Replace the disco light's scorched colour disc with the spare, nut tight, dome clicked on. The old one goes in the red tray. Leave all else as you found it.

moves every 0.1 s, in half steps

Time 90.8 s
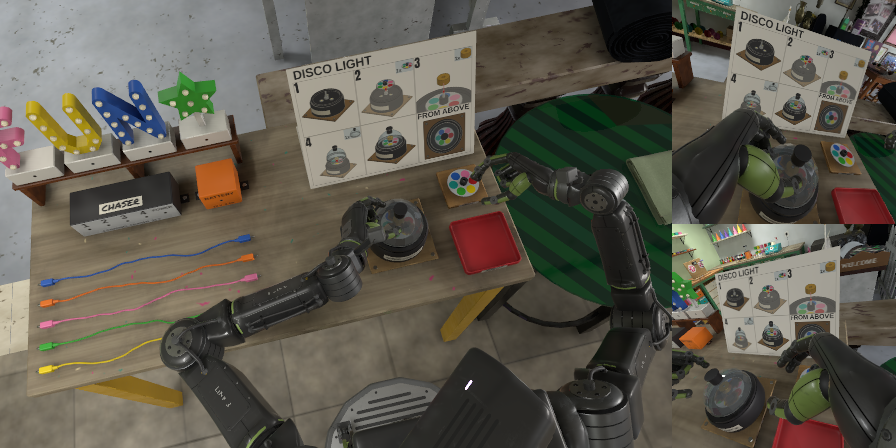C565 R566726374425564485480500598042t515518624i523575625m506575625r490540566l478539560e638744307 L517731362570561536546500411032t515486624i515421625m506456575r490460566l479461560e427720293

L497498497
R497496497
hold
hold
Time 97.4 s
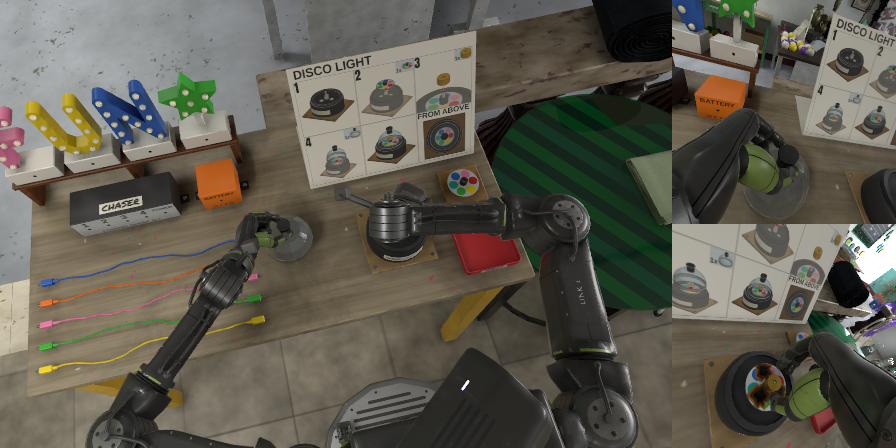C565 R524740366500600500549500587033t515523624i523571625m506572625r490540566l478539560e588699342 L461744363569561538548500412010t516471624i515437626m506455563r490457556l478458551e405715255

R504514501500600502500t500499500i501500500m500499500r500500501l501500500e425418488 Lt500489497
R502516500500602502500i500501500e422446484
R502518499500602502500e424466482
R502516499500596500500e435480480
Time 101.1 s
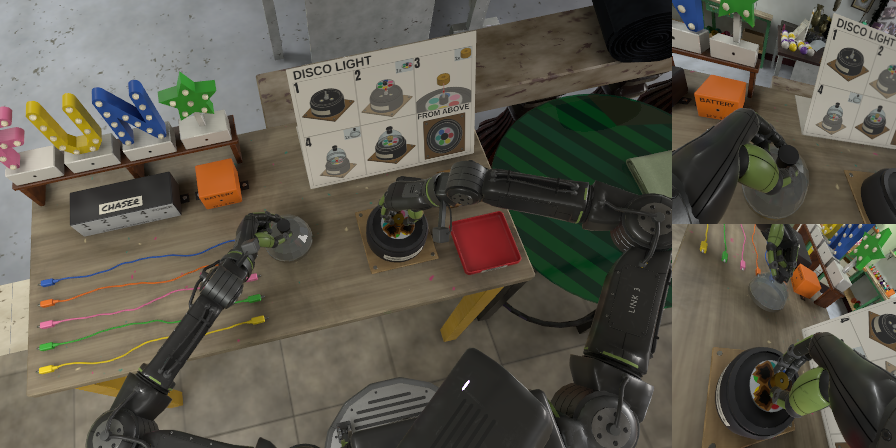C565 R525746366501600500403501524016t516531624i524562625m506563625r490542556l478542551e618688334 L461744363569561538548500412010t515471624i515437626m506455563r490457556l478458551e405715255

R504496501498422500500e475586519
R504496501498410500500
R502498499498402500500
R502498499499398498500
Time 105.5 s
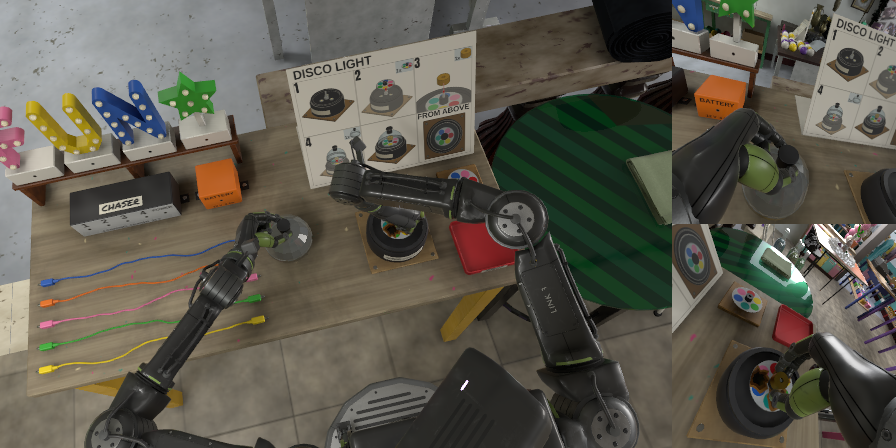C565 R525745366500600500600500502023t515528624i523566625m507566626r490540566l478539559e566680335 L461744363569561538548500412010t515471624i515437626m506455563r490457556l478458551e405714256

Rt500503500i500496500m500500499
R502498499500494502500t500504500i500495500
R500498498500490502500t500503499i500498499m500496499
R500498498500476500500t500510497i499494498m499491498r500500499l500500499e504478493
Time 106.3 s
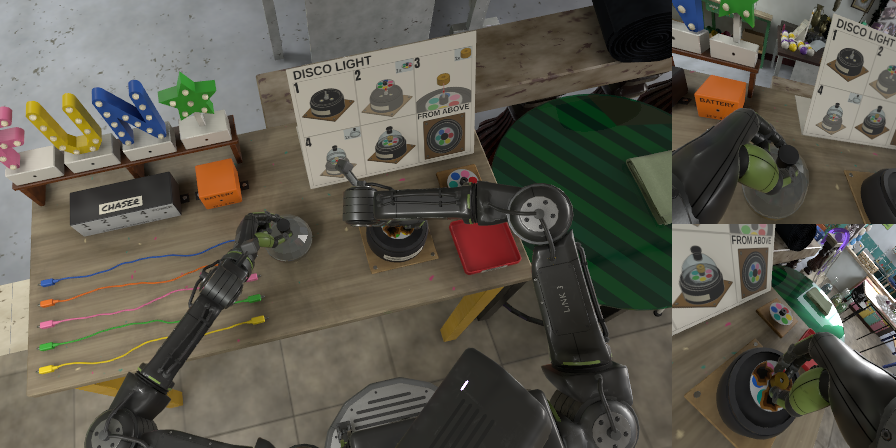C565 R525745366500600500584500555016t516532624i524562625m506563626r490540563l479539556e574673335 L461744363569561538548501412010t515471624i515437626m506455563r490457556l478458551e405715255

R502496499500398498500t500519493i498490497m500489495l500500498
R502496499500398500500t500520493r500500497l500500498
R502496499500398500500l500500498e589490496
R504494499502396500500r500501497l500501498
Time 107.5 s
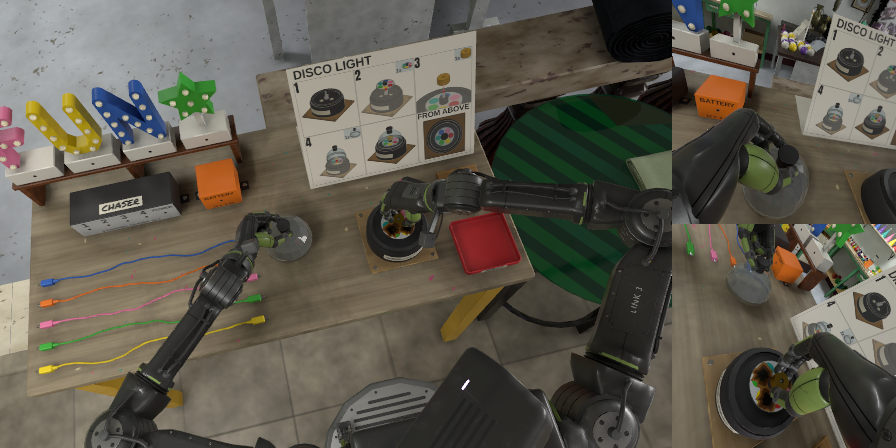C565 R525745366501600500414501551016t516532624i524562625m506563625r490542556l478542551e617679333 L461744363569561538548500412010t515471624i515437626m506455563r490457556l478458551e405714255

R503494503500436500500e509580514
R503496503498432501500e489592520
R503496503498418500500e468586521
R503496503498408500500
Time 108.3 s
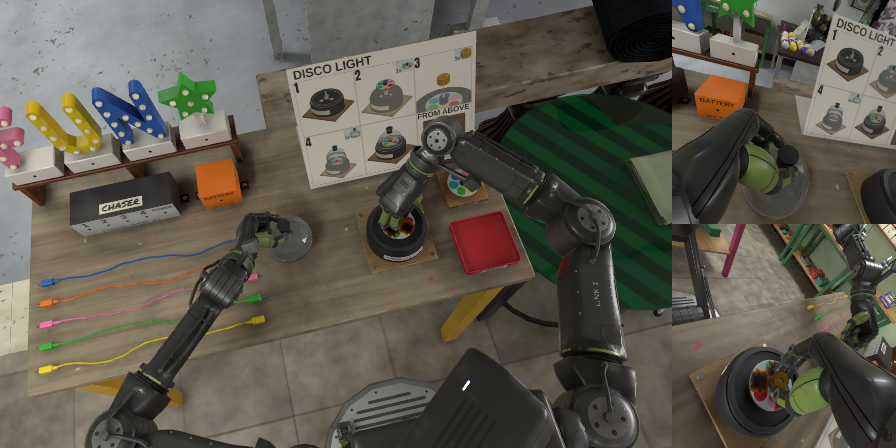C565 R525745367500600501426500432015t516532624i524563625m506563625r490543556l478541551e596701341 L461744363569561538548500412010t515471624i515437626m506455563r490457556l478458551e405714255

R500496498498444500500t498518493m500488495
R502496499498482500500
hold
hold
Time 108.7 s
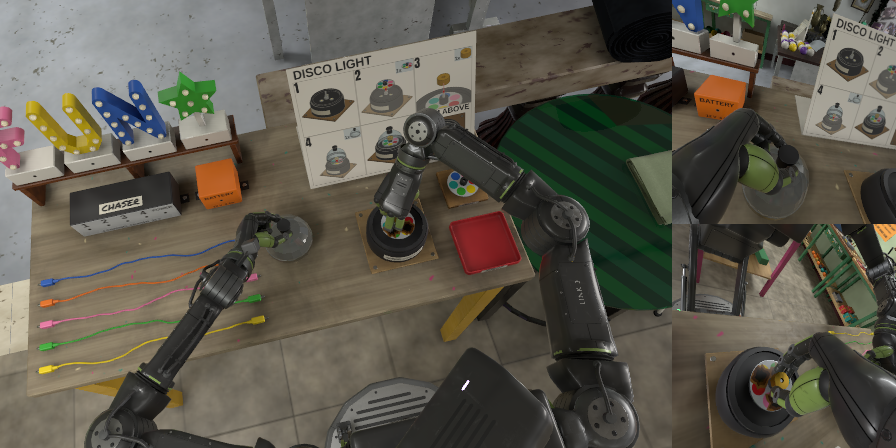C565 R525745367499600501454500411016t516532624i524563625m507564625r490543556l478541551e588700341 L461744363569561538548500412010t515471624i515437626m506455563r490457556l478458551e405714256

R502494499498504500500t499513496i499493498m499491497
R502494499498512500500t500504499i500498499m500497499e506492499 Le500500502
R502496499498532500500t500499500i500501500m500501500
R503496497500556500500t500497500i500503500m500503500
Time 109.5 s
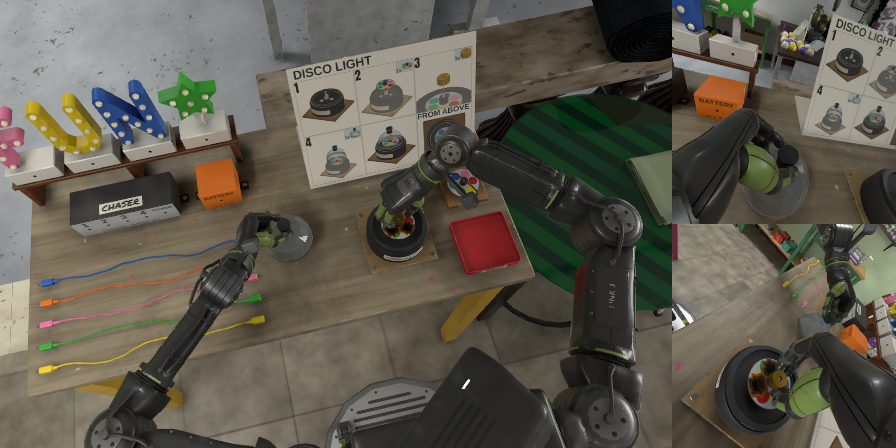C565 R525745367501600502405501470026t516528624i524568625m507569626r490543556l478541551e611698338 L461744364569561538548501412010t515471624i515437626m506455563r490457556l478458551e405714255

R501498494497590503500e552456479 Le501508502
R501498496497580503500
R501498496498576501500t500499500m500499499r500500503l500499504
R499498496500572502500t500498500r500499504l500499503
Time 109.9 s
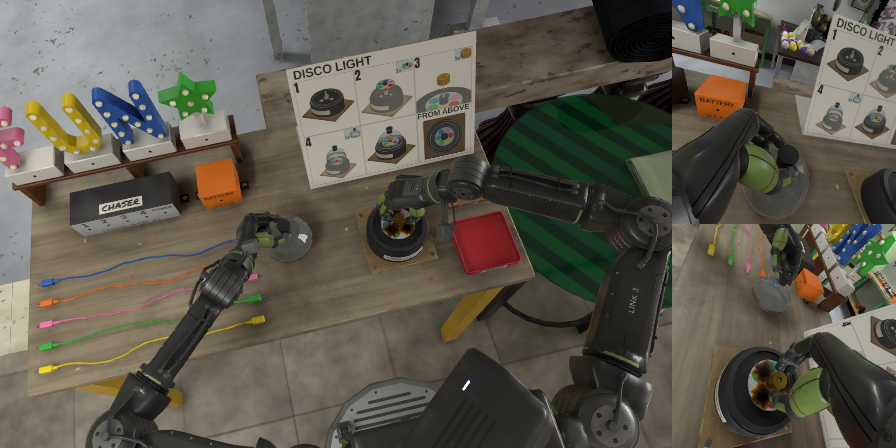C565 R525745367501600500405501532026t516527624i523568625m507569626r490542557l478541552e619688334 L461744363569561538548500412010t515471624i515437626m506455563r490457556l478458551e405715255

R501498496500570502500r500498507l501498506e487446493
R501498496500574502500l501500503
R500498498500578502500r500501503l500501503
R500498498500582500500r500500502l500500502e453476509
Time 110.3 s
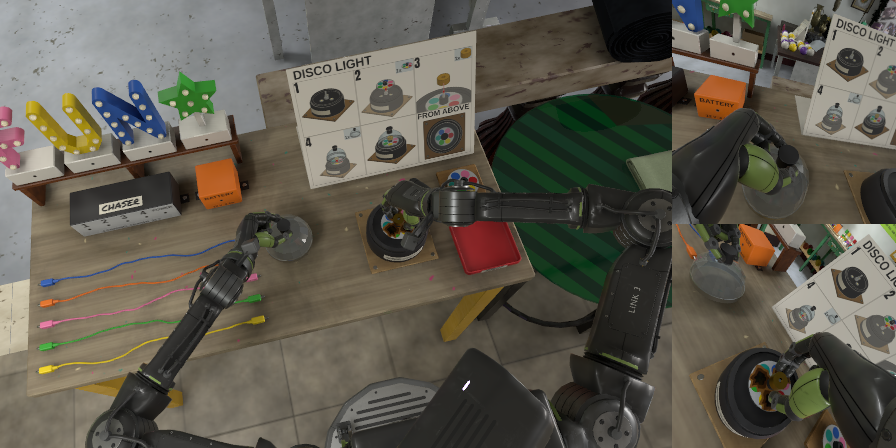C565 R525745366500600500437500578028t515525624i523568625m507568625r490541563l478540557e615679334 L461744363569561538548501412010t515471624i515437626m506455563r490457556l478458551e405715255

R499498498500590500500r500500502
R499498498500598502500e414482515
R499500498500604502500r500499501l501500501
R500498498498604500500e399492509
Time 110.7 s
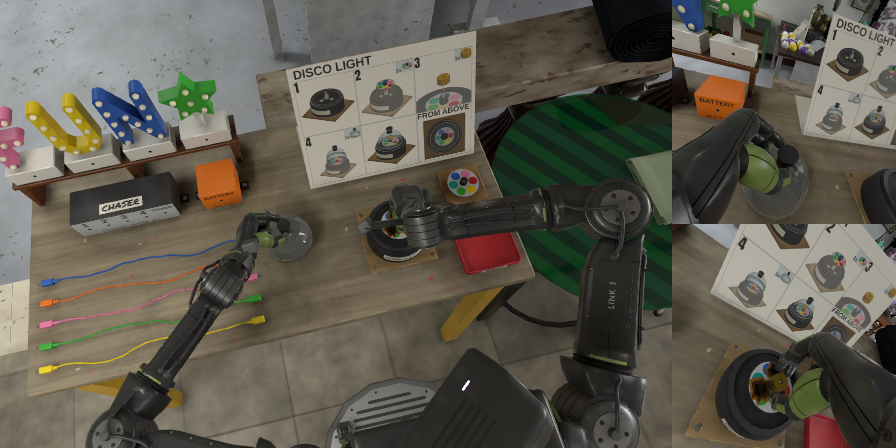C565 R525745366499600500504500600028t515525624i523568625m507568625r490541565l478540559e599675336 L461744363569561538548501412010t515471624i515437626m506455563r490457556l478458551e405715255

R500500498498604500500l500499501
R500500498498604500500e407512503
R501500496498604501500
R503500497498606501500e420526498
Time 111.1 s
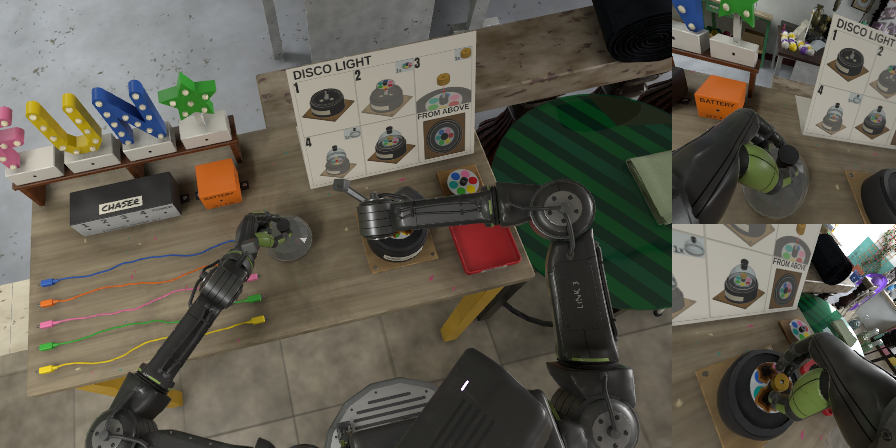C565 R525745367499600500574500567028t515525624i523568625m507568625r490540566l478539560e579677337 L461744363569561538548500412010t515471624i515437626m506455563r490457556l478458551e405715256

R503502497498604500500e422514490
R500500498498602500500e427514487
R500496498500572500500
R503498497500528500500
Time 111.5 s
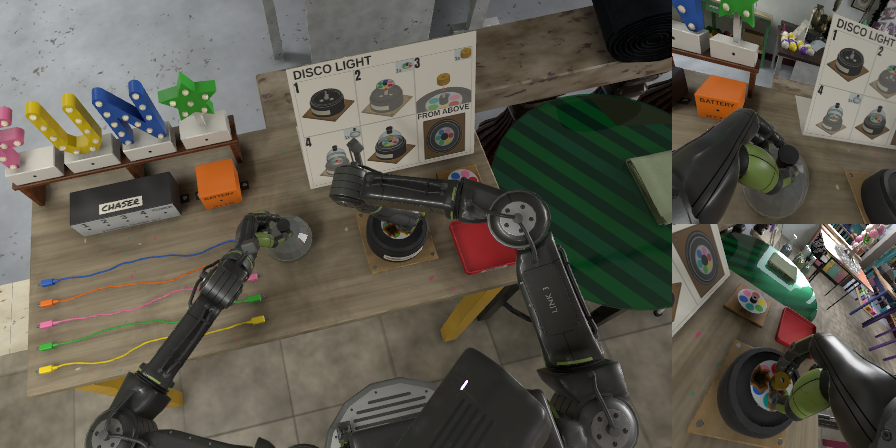C565 R524745367500600500600500504028t515525624i523568625m507568625r490540566l478539560e566680335 L461744363569561538548500412010t515471624i515437626m506455563r490457556l478458551e405715256

hold
hold
R502498499500496502500t500501500i500498500m500498500
Rt500504500i500495500m500495500
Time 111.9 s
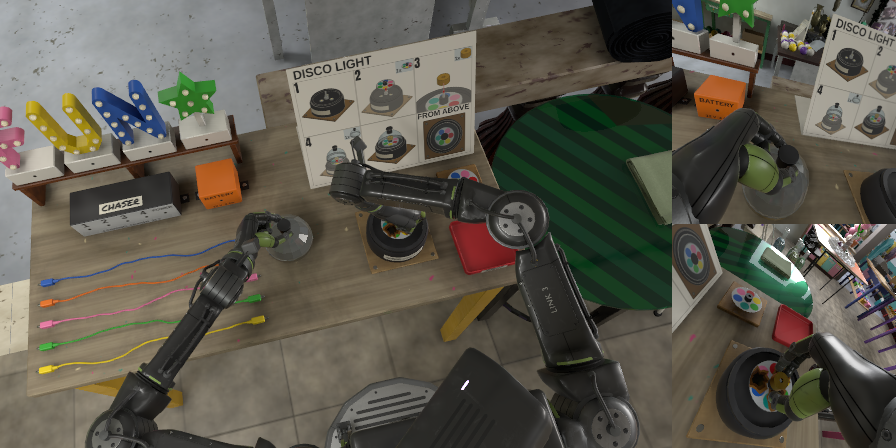C565 R525745366500600500600500502027t515526624i523568625m507568625r490540566l478539560e566680336 L461744363569561538548501412010t515471624i515437626m506455563r490457556l478458551e405715256

R502498499500496500500i500495500
R502498499500494500500t499503500i500495500m500495500
R502498499500492500500t499503501i500500499m500501500e497492497
R500498498500488500500t500503501i500501500e497488495
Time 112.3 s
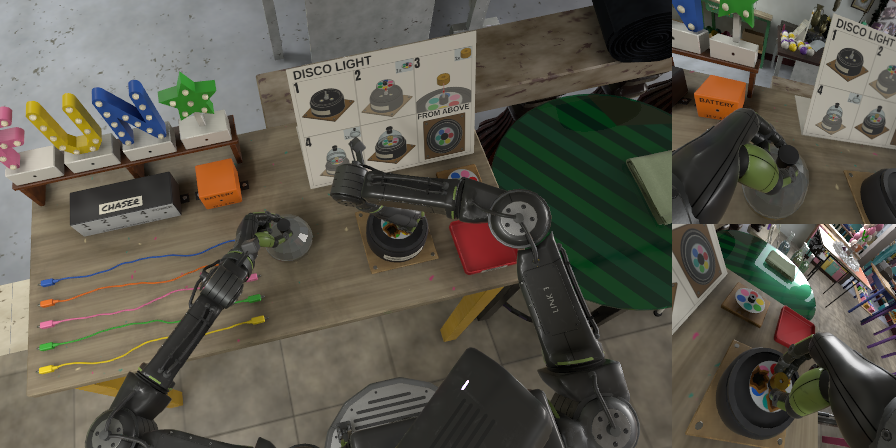C565 R525745367500600500600500506020t515529624i524564626m507564626r490540566l478539560e566679335 L461744363569561538548501412010t515471624i515437626m506455563r490457556l478458551e405715256

R500498498500468500500t500502499i500497499m500497499e507480496
R502498499502446500500t501509496i499491498m499491497r500501498l501501498
R504496499502424500500t501516494i498487497m499487496r500500497
R503496497500406500500t501512496i499492498m500491497r500500497l501501497
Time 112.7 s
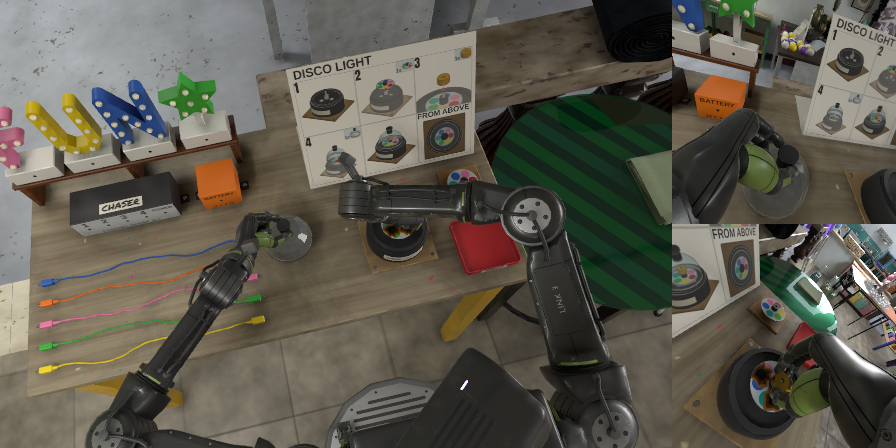C565 R525745367500600500590500544016t516531624i524562625m506563625r490540564l479539558e572674335 L461744363569561538548500412010t515471624i515437626m506455563r490457556l478458551e405715255

R503496497500398498500t501515496i499492498m500492497r500500497
R503494497500398498500t500517494i499492497m500491496r500500497l500500498
R502494499500398500500t500519493i498491497m499490496r500500497l500500498e584486499 Lt501488497i502510497
R502496499500400500500r500500497l500500498
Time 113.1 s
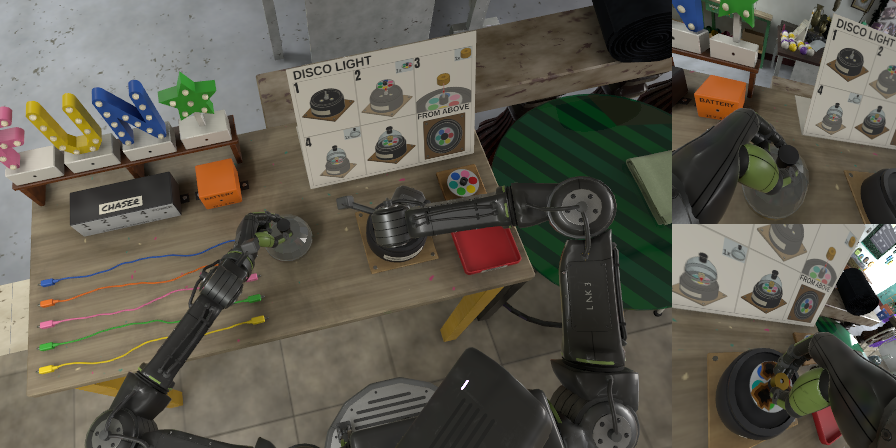C565 R525745366501600499533500595016t516531624i524561625m506563625r490540561l479540555e589670335 L461744363569561538548500412010t515471624i515437626m506455563r490457556l478458551e405715255

R504494499502400500500r500501497l500501498e594504494
R504494499502398500500l500501498
R504494499500404500500
R506494501500408500500t500518494r500501498l500501498e571518488
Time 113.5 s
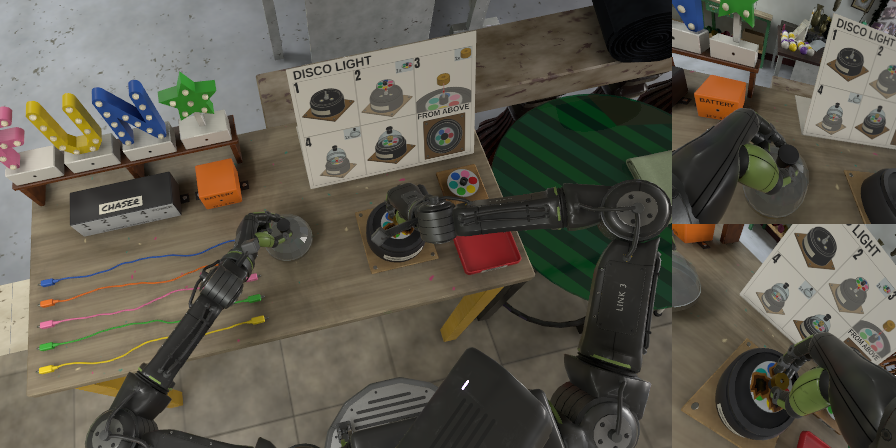C565 R525745366501600500459501591015t516532623i524562625m506563625r490541558l478541553e608673334 L461744363569561538548500412010t515471624i516437626m506455563r490457556l478458551e405715255

R506494501500418502500
R504494501500428502500
R503494503500434500500t499518494r499501499
R503494503500436500500
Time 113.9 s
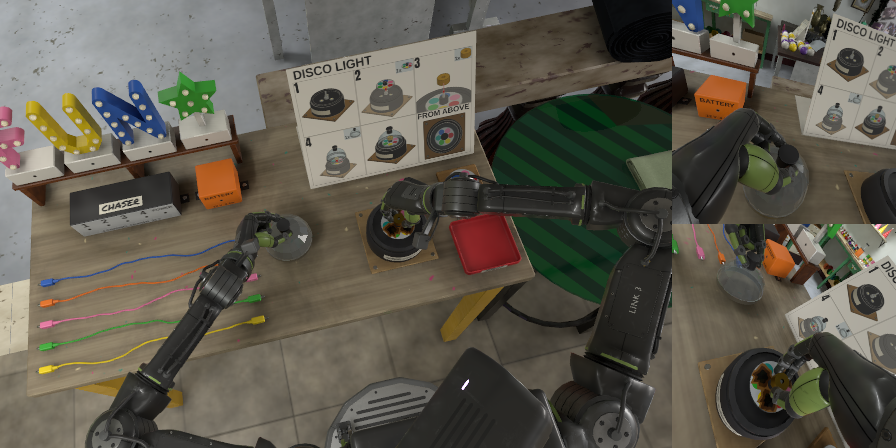C565 R525745366501600500415501553016t516531624i524562625m506563625r490542556l478542551e617678333 L461744363569561538548501412010t515471624i516437626m506455563r490457556l478458551e405715255

R503494503500436500500e511564513
R503494503500434500500e504588517
R505494503498428500500e487598520
R505494503498416500500
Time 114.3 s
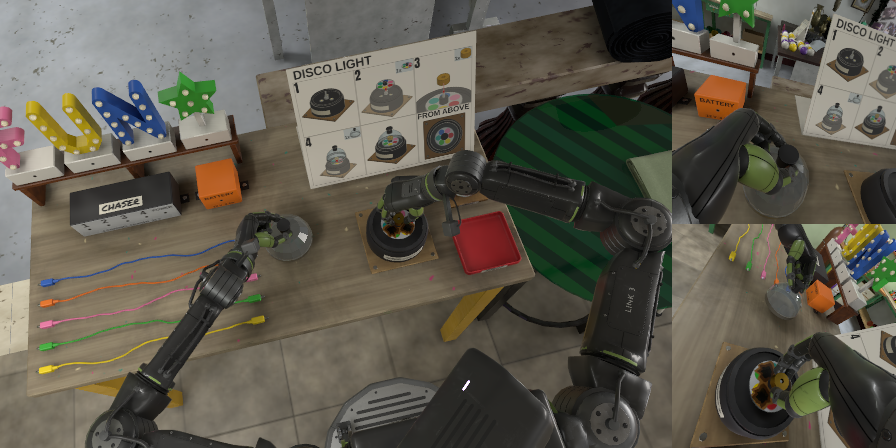C565 R525745366501600501401501512016t516531624i524562625m506562625r490542556l478542551e617695336 L461744363569561538548501412010t515471624i516437626m506455563r490457556l478458551e405714255

R503496503498404500500
R503496503498398500500
R501496502498398500500
R502496500499396498500e386492514 Le500500502
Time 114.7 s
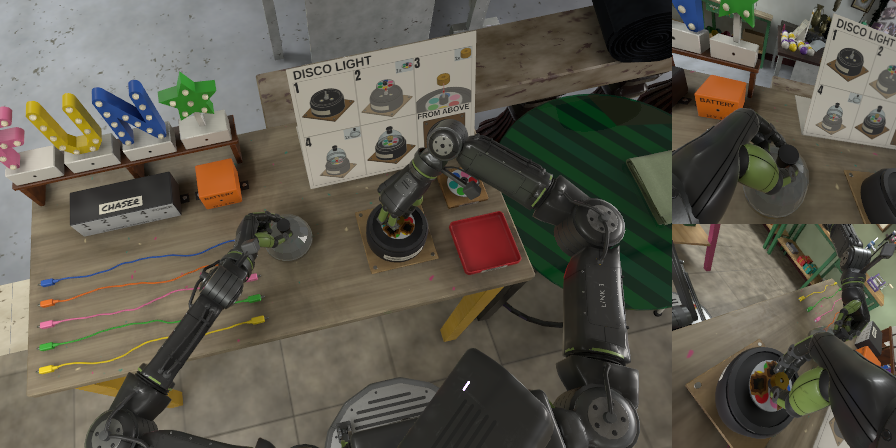C565 R525745367500600501418500443016t516532624i524563625m506563626r490542556l478542551e600702341 L461744363569561538548501412010t515471624i516437626m506455563r490457556l478458551e405714255

R502496500499416498500t497517494i498489496r500501500
R502494500498458500500
R502494499
R502496499500498500500
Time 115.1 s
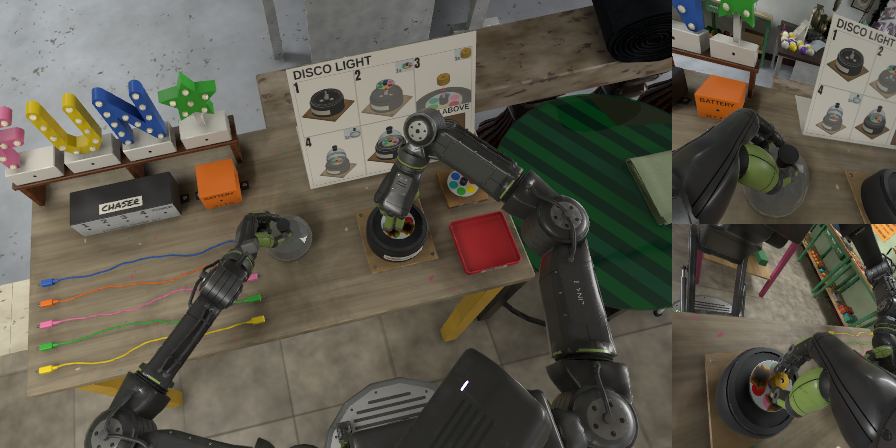C565 R525745367499600500454500411016t516532624i524562625m506563626r490543556l478542551e588700341 L461744363569561538548500412010t515471624i516437626m506455563r490457556l478458551e405714256

hold
hold
R500494500499506498500t499510497i499494498m500494497
R502494500499514498500t500501500i500499500m500499500
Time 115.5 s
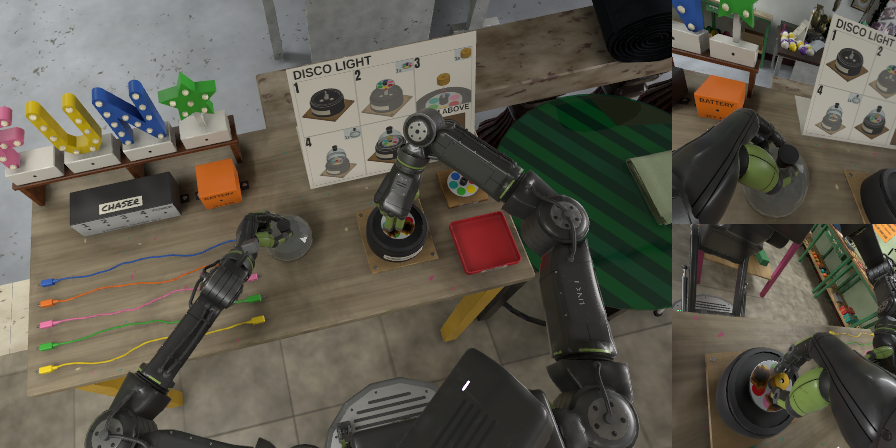C565 R525745367500600500453500412016t515532624i524562625m506563626r490543556l478542551e588700342 L461744363569561538548501412010t515471624i516437626m506455563r490457556l478458551e405714256

R502494500500532500500t500498500i500502500m500502500e533492498
R502496499500556500500t500496500i500504500m500503500
R504496499500580500500t500496500m500503500
R504496499498596501500m500503500 Lt502489497
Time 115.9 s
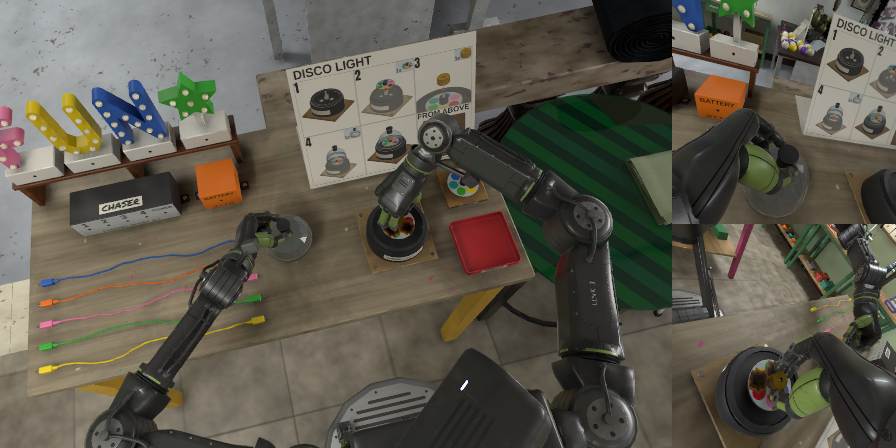C565 R525745367501600501423502436024t515528624i524567626m506567626r490543556l478542551e600699341 L461744363569561538548500412010t515471624i516437626m506455563r490457556l478458551e405715255

R505498497497602503500e591484478
R503498495499600504500
R501498494500590502500e552456479
R501496496498580501500
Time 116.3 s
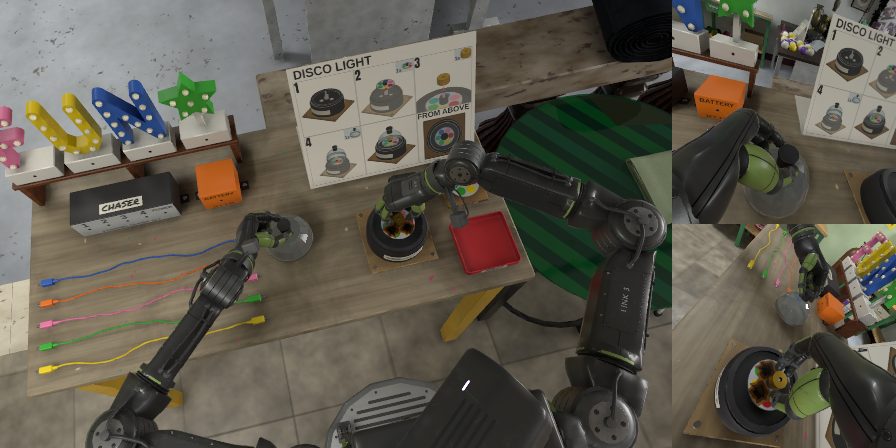C565 R525745367501600501400501504026t515527624i524568626m506569626r490543556l478542551e617693336 L461744363569561538548501412010t516471624i516437626m506455563r490457556l478458551e405715255

R500498498499576504500
R501500496500574502500i500501500r500499502l500500503
R501498496500572502500t500499500r500498506l501498505e487444493
R501498496500572502500r500499504l500499503
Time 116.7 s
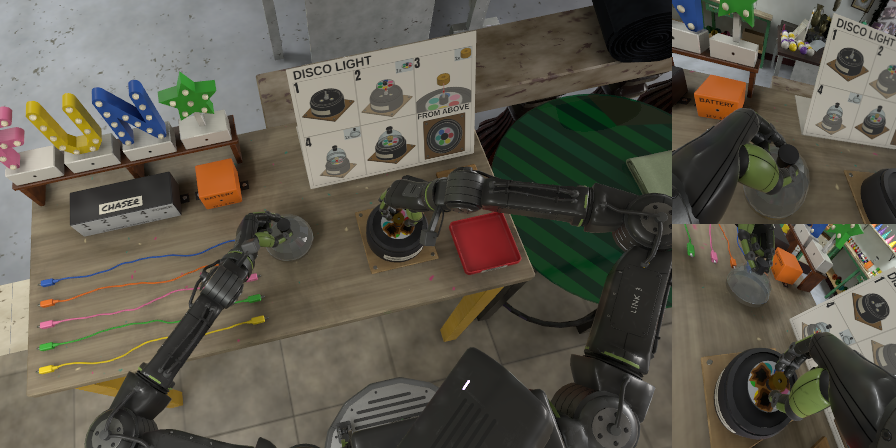C565 R525745367500600500417500556027t515527624i524568625m506569626r490542559l478541554e618682333 L461744363569561538548500412010t516471624i516437626m506455563r490457556l478458551e405714255

R501498496500578502500r500497504l501498504
R500498498500584500500r500498504
R500498500500590500500m501500499l501499503e433476513
R500498500500598502500
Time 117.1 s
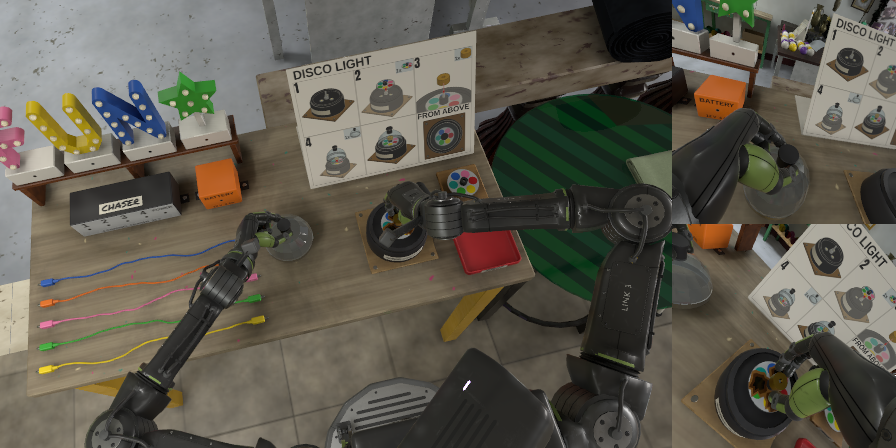C565 R525745366500600500466500594027t515526624i524568626m506569626r490539564l479539558e608677335 L461744363569561538548500412010t516471624i516437626m506455563r490457556l478458551e405714255

R500498498500604502500r500501501l500500501e405484512
R499500496498604500500r500501501l500500501
R500498498498604500500r500501501e400502505
R500500498498606500500
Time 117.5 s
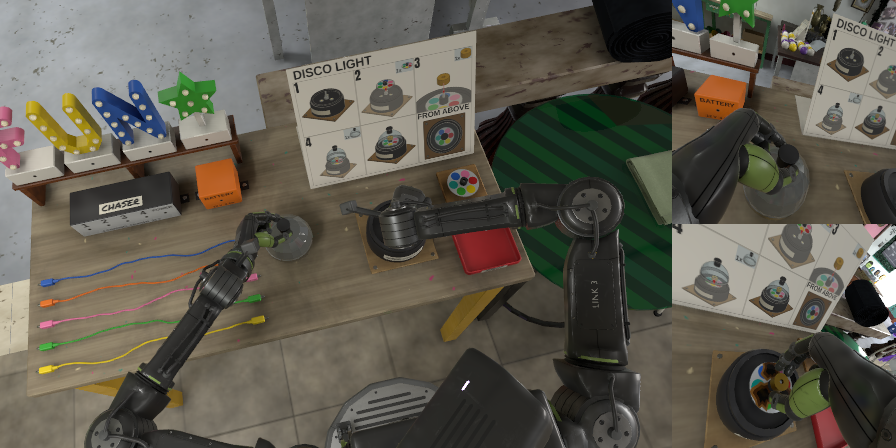C565 R525745367499600500541500591027t515526624i524568626m507569625r490540565l479539559e589675337 L461744363569561538548500412010t516471624i516437626m506455563r490457556l478458551e405714256

R503500497498606500500r500500501
R501500496498604501500e420524498
R501500496498604501500e420510489
R503500497498602500500e431514488
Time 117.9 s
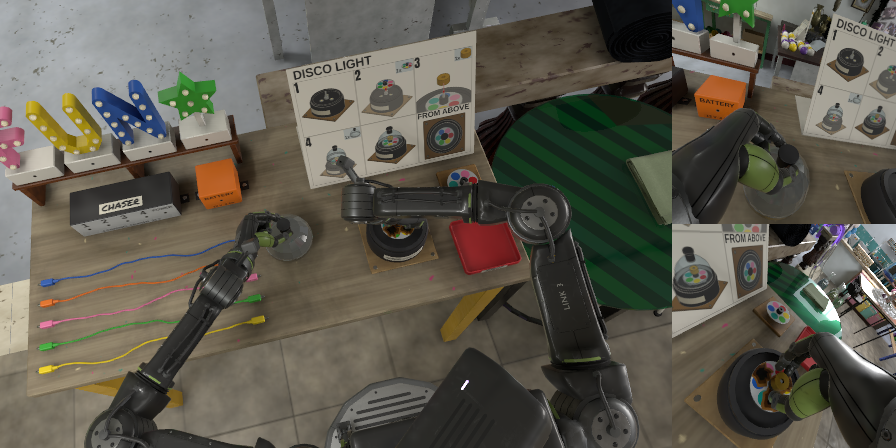C565 R525745367499600500590500543027t515526624i524568626m507569625r490540566l479539560e571679336 L461744363569561538548501412010t516471624i516437626m506455563r490457556l478458551e405714256

R502498499500572500500
R502498499500528500500
hold
hold
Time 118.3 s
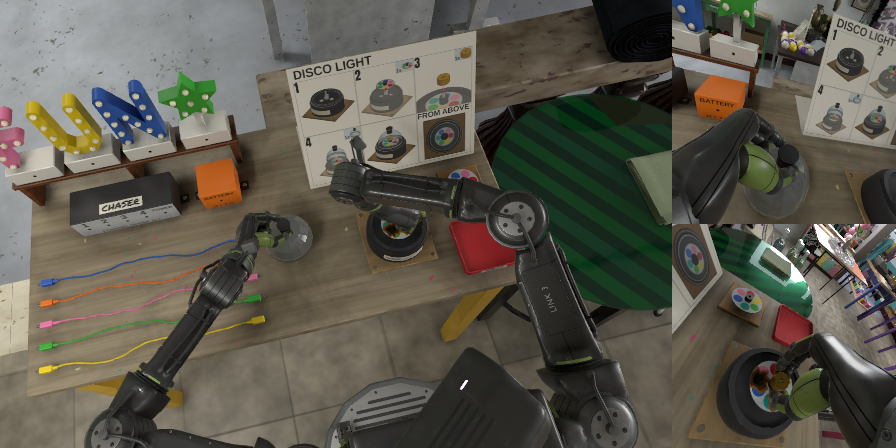C565 R525745367500600500600500502027t515526624i524568626m507569625r490540566l479539560e566681336 L461744363569561538548500412010t516471624i516437626m506455563r490457556l478458551e405714256

Rt500501500i500497500m500498500
R502498499500496500500t500504500i500495500m500496500
R502498499500494500500i500494500m500496500
R502498499500494500500i500494500m500496501e497490495
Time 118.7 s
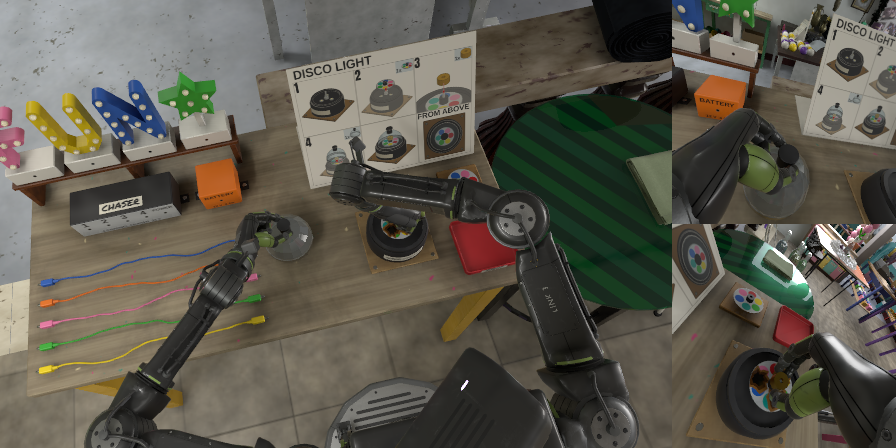C565 R525745367500600500600500504021t515529624i524564626m507565625r490540566l479539560e566681336 L461744363569561538548500412010t516471624i516437626m506455563r490457556l478458551e405714256

R502498499500494502500t500503500i500499499m499500500e495486495
R501498496500488500500t500499500i499498499m500499499e499488496
R500498498500468500500t500507498i499494498m500496498r500500499l500500499
R502498499500446500500t501515495i498490497m500492497r500500497l501500497
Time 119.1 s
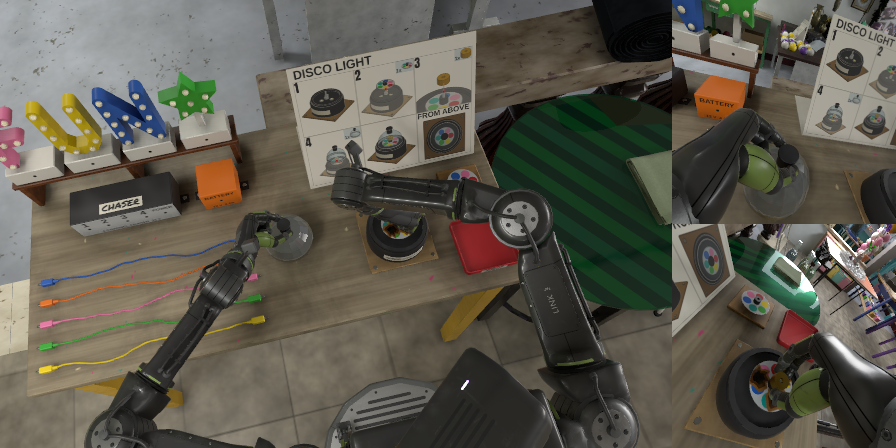C565 R525745366500600500599500517018t516530624i524563625m506565625r490540566l479539559e567677335 L461744363569561538548501412010t516471624i516437626m506455563r490457556l478458551e405714256

R502496499502424500500t501517495i498489497m499491497e539468499
R503496497502406500500t501517495m499491497r500500497l501501497
R503496497500398500500t501518494i499489497r500500497l501500497
R503496497500398500500r500500497l500500498
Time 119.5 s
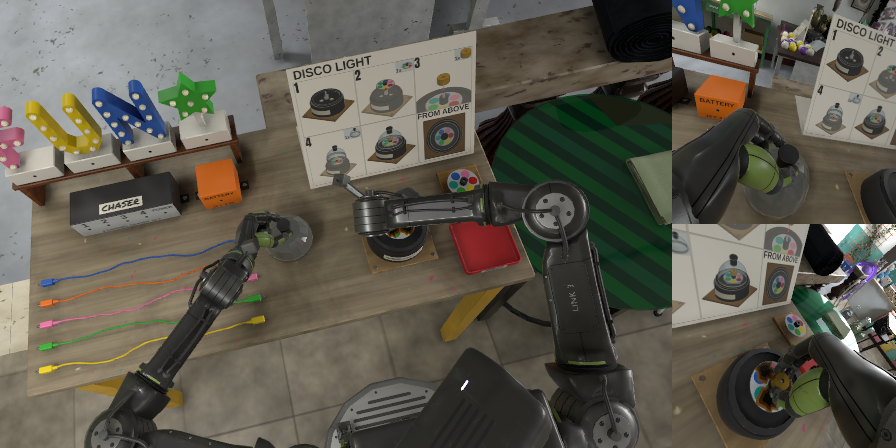C565 R525745366500600500566500575016t516532624i524562625m506563625r490540562l479540555e579671335 L461744363569561538548501412010t516471624i516437626m506455563r490457556l478458551e405714255

R502496499502398500500m500491496r500500497l500500498
R504494499502398499500
R504494499500400498500r500501497l500501498e590506495
R504496499500400500500
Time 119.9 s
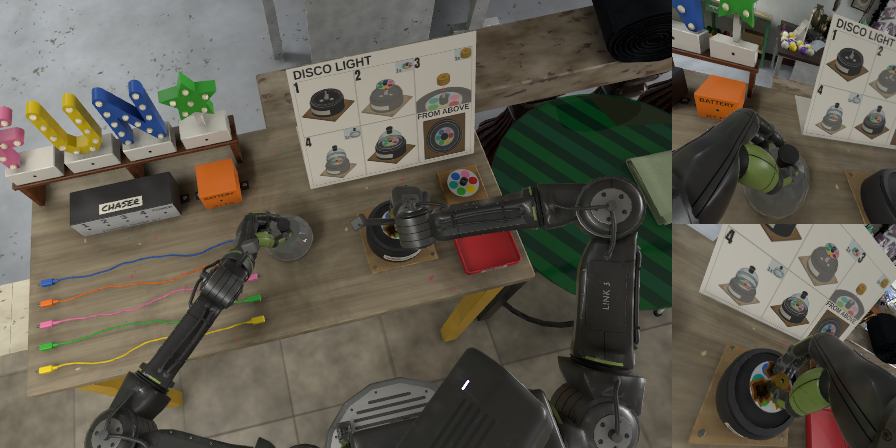C565 R525745366501600500495500600015t516532624i525561625m506563625r490540559l479540553e599671335 L461744363569561538548500412010t516471624i516437626m506455563r490457556l478458551e405714255

R504494499500404500500e585518489
R506494501500410500500r500501499l500501499
R504494501500418500500
R504494501501428502500e536520494
